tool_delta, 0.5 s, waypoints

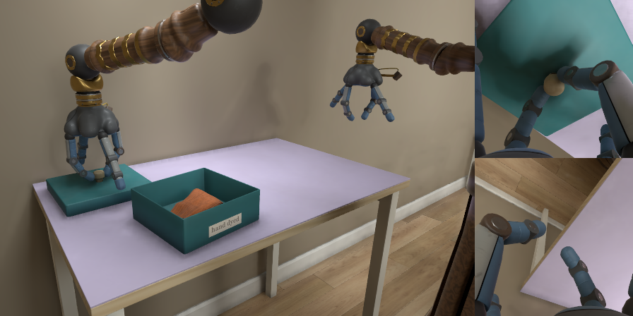R 436 225 1224, 0 100 0, -92 0 -39, 36, tips 0 -28 179, 146 0 158, 0 28 179, -146 0 157. L -362 318 853, 1 100 1, 72 -1 69, 20, tips 0 20 178, 125 0 173, 0 -20 178, -128 0 171. Base. Camera 374, 0 30 95, 100 -1 0

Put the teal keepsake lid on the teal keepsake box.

R500500500500500500500t500500500i499500500m500500500r500500500 L492503424500500500485t500479488i504500497m500531480r508500504 B500500500
